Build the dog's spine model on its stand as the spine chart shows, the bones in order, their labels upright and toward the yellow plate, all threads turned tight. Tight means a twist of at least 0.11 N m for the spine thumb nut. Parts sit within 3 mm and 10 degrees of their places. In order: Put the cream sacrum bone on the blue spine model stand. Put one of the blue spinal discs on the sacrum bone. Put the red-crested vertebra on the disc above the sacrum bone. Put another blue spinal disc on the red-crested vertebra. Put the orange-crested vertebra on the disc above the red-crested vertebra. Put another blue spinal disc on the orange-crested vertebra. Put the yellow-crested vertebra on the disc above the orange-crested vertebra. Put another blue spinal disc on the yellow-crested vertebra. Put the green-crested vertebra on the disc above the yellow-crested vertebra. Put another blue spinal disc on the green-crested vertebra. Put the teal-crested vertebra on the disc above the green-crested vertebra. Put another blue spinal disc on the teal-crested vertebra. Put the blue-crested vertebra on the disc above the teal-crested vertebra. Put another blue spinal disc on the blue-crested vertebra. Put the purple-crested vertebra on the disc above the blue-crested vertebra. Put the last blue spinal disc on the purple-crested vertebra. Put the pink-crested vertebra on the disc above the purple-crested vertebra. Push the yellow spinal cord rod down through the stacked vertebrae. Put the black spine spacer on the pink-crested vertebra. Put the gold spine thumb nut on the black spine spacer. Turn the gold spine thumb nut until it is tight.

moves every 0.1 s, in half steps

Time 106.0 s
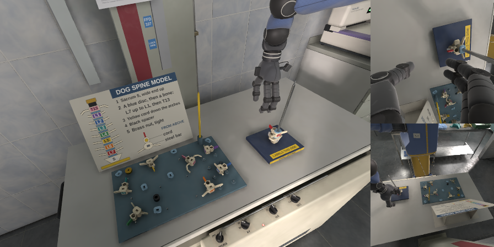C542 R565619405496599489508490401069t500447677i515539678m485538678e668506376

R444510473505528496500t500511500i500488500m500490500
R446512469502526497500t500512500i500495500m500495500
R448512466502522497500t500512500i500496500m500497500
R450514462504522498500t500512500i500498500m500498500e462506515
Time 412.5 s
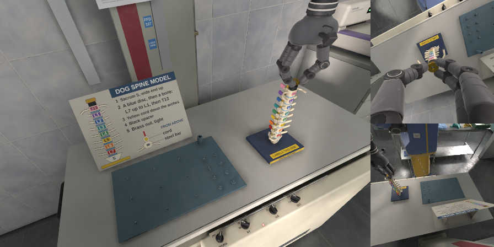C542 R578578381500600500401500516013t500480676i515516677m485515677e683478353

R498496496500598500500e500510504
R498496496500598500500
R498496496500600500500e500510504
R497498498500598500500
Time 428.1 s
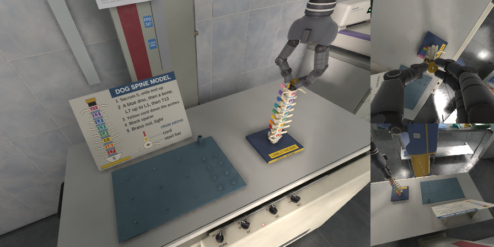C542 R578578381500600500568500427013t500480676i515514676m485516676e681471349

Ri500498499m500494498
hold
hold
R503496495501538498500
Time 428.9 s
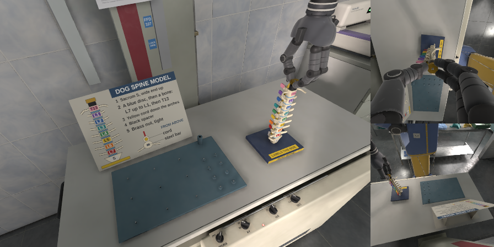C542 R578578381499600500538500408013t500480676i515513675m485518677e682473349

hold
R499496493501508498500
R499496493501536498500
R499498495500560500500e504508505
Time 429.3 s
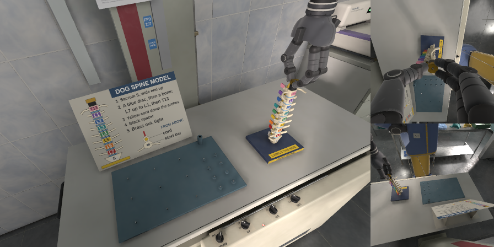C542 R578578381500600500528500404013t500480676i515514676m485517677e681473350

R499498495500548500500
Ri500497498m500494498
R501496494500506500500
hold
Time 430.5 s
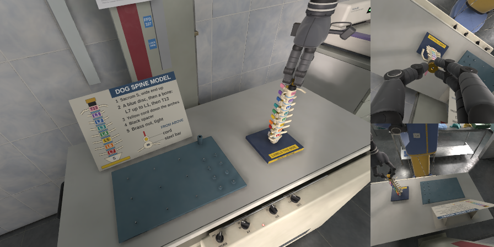C542 R578578381500600500429500429013t500480676i515514676m485517676e682475351

Ri500498499m500492497
hold
hold
R499496495500536500500
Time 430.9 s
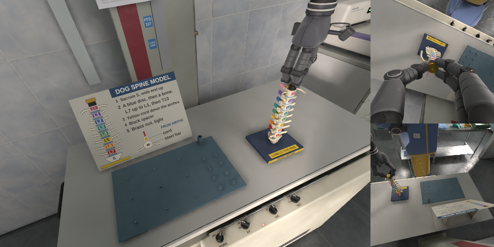C542 R578578381500600500424500435013t500480676i515514675m485517676e682475351

R499496495500566500500e504510505
R498498496500552500500
R497498498i500500501m500488496
hold
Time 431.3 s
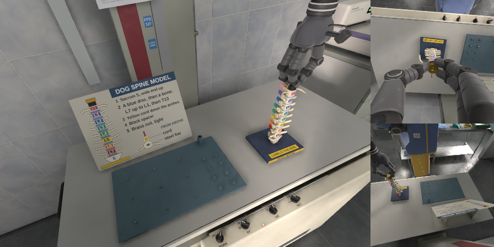C542 R578578380500600500408500462012t500481676i515512675m485519677e682476351

R497498498500502500500
hold
R497498498500508500500
R497498498501536498500
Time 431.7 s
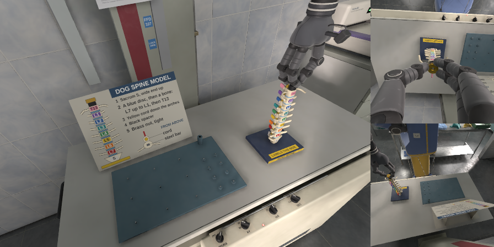C542 R578578380500600500406500466012t500481676i515512676m485519677e682476351

R497498498501568498500e504510505
R498498499500584500500m500486495
R498498499500586500500e507510504
R498496496501586498500i500497498m500490496
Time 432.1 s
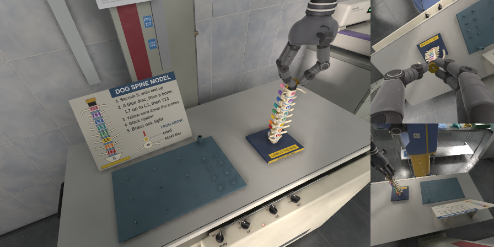C542 R578578380500600500403500524013t500481676i515513676m485519677e682477352

R497496498501582498500
R500498500500554500500i500499499m500486495
hold
hold
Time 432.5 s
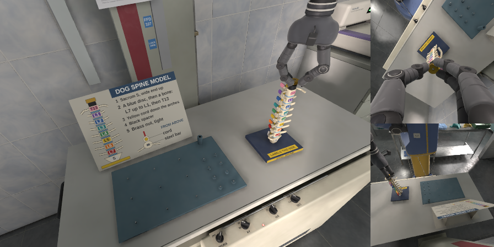C542 R578578380500600500415500552011t500482675i515511675m485520677e683479353

hold
Rt500509497i500501501m500485495
hold
hold
R501498498501508498500e502498497
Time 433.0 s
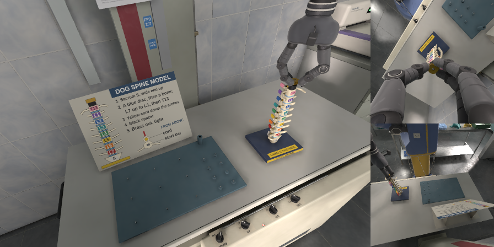C542 R578578380500600500415500552011t500482676i515511676m485520677e683479353

R501498498501538498500e501500498
R500498500500562500500
R500498500500550500500
hold
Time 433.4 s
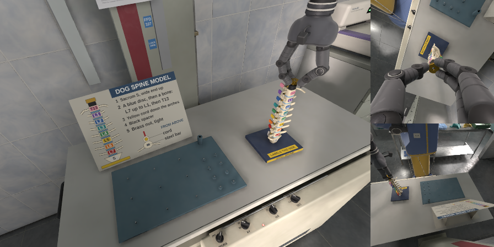C542 R578578380500600500434500575012t500481676i515514676m485519677e683479353

hold
hold
Rt500508498i500498499m500488496
Rt500503499i500499499m500495498
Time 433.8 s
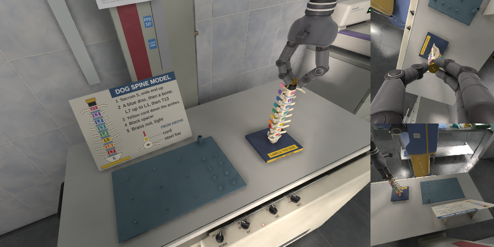C542 R578578380500600500435500576012t500481676i515514676m485519677e683479353

Rt500499500i500501500m500501500
Rt500498500i500502500m500502500
Rt500497500i500503500m500503500
Rt500496500i500504500m500504500
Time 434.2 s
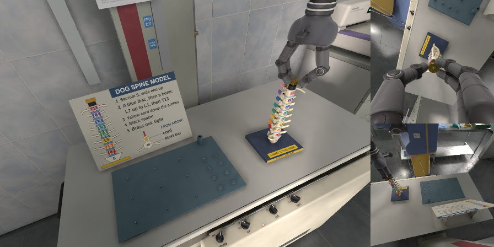C542 R578578380500600500435500576018t500478676i515517677m485522677e683479353

Rt500496500i500508501m500504500
Rt500497500i500509501m500502500
Rt500498500i500508501
Ri500505501
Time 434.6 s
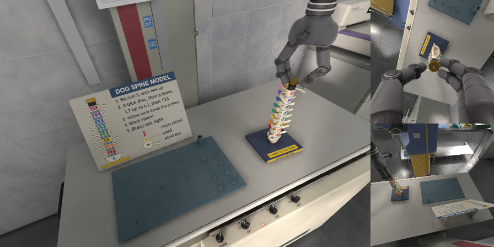C542 R578578381500600500436500577028t500475676i515526678m485524677e683479353

R498496496500498500500t500499500i500500501
R495496497500468500500e498496499
R492498498500432500500i500498500
R492498498500412500500e496494500
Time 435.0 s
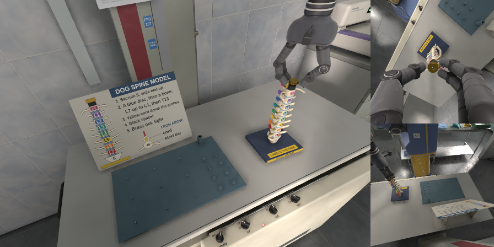C542 R577578381500600500414500552029t500474676i515526678m485524677e682478353

R497498498500406500500e502496497
R499496497502406501500m500501501
R499496497502406501500e505500496
R499496497500406500500
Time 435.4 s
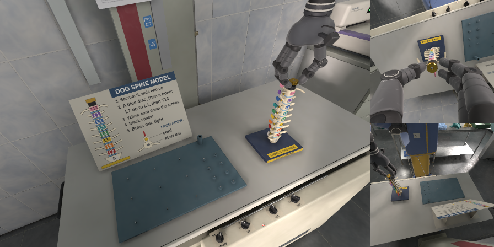C542 R577578381500600500401500485029t500474676i515525678m485526678e681476352

R498496496500406500500e502496497
R498498496500404500500
R499498497500408500500e503496495
R499498497500438500500
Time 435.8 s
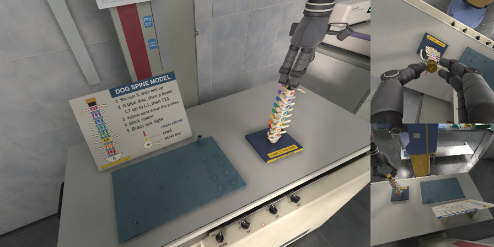C542 R577578381500600500432500427029t500474676i515525678m485526678e681475351

R499496497500474500500
hold
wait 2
R497498498
hold
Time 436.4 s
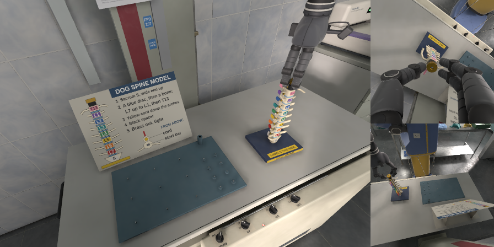C542 R577578381500600500436500423029t500474676i515525678m485526678e681474351

hold
R499496497
hold
Rt500504501i500495500m500495500
Rt500504501i500494500m500494500
Rt500505500m500494500
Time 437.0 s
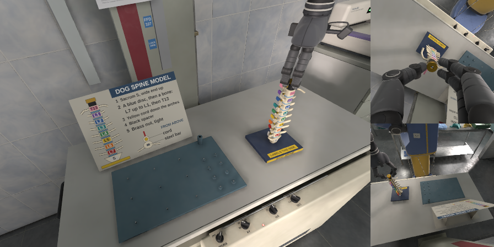C542 R577578381500600500436500423023t500476677i515522678m485522678e681474351

Rt500501500i500494500m500494500
Ri500494500m500494500
Ri500494500m500494500
Rt500506498i500497499m500497499
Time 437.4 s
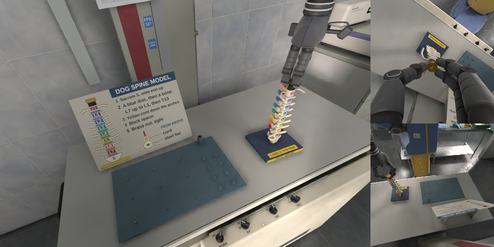C542 R577578381500600500436500423016t500477677i515516679m485515679e681474351

Rt500512496i500494497m500494497
Rt500517493i500490495m500491495
Rt500517493i500489495m500490496
R498496496500504500500t500518493i500488495m500489496
R498496496500530500500t500520492i500487495m500488495
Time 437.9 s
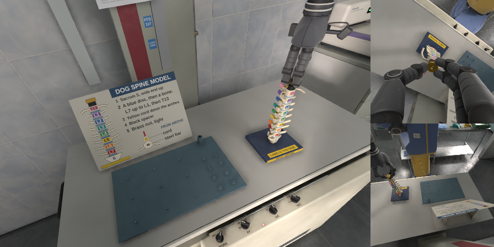C542 R577578381500600500435500424012t500480676i515515677m485513677e680474351

R498496496500556500500t500521491i500486494m500487494e504508505
R498496496500568500500
R496496495500572500500
R495496497501574498500e504510505
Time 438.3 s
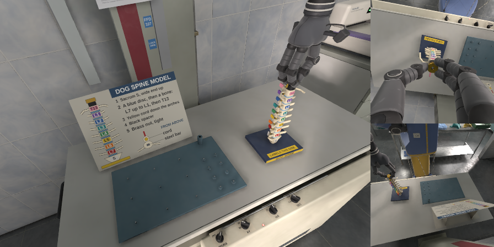C542 R577578381500600500411500454012t500480676i515513677m485516678e681476352

R496496500501568498500i500490496m500482493
R496496500500544500500
Ri500494497m500481492
hold
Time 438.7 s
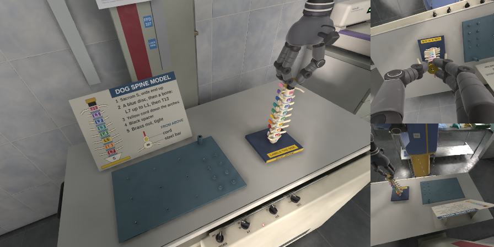C542 R577578381500600500400500491010t500480676i515509676m485517678e681477353

hold
R497496498500530500500e503502499
R498496499501556498500
R498496499501544498500
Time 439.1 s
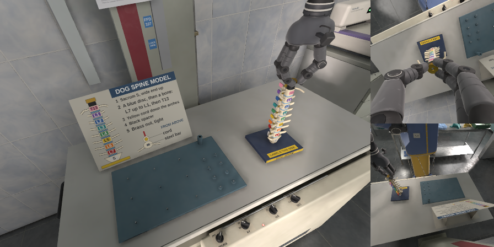C542 R577578381500600500400500504011t500480676i515510676m485517678e681476353

hold
hold
Ri500496498m500479491
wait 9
Ri500497499m500478491
hold
hold
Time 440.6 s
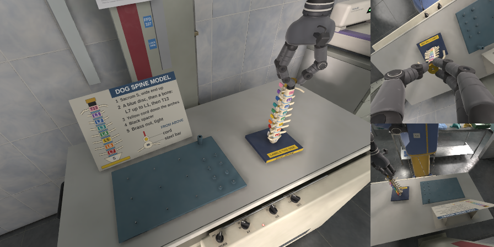C542 R577578381501600500401501517012t500480676i515510676m485519678e681477353

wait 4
Rt500515493i500498499m500483493
Rt500505498i500499500m500494498
Rt500499500i500501500m500501500
Rt500498500i500502500m500502500
Rt500497500i500504500m500503500
Rt500497500i500505500m500504500
Rt500488500i500519501m500511500
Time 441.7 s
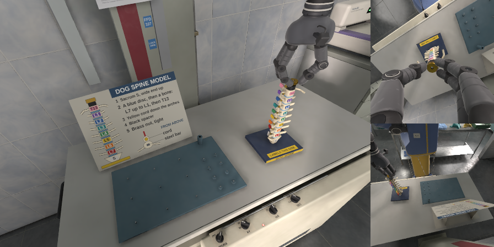C542 R577578381501600500401501517019t500476677i515514676m485522678e680477353

Rt500477500i500530501m500518500
Rt500482500i500529501m500516500
Rt500492500i500514501
R499496495i500502501
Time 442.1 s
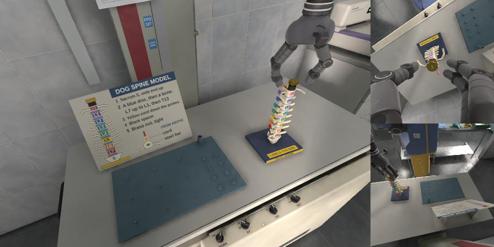C542 R577578381501600500401501517062t500456677i515544678m485539678e680477353

Rt500502500i500497500
hold
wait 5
R499494497
R499488497
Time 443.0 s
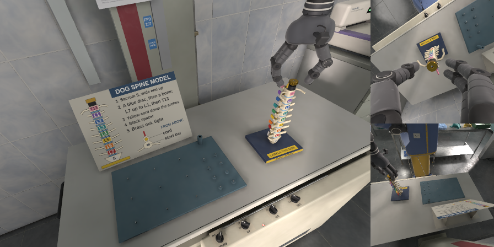C542 R577578381501600500401501517060t500458677i515541678m485540678e681477353

R498478496
R498466496
R499456495e508486486
R498452487500498500500e506480481
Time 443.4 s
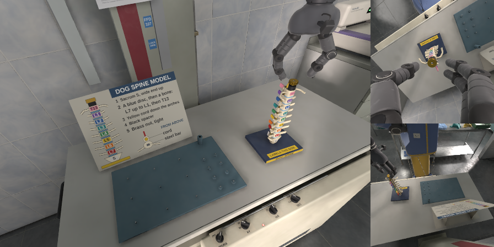C542 R577570381500600500401500517060t500458677i515541678m485540678e681474351

R498452476e504464468
R498450455500496500500e507454456
R498448435500492500500e513462457
R497450416500490500500e518476464
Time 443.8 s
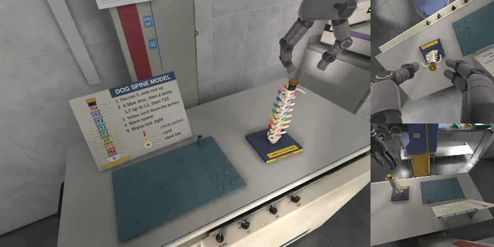C542 R576560370500600501401500513060t500458677i515541678m485540678e682465342

R496456406500492500500e520484470
R495468403498492499500e518488473
R494482405498492499500e515492478
R495498419498492499500e513500489
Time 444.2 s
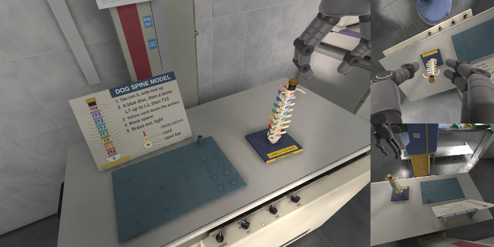C542 R576555353500600501400500508060t500458677i515541678m485540678e684461336

R494510437497492501500e513516510
R496520459e511526520
R498522478497496501500
R499512490
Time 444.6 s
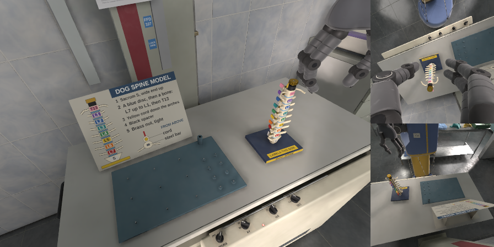C542 R576559344500600501400500503060t500458677i515541678m485540678e685463338

R499502495
hold
hold
hold
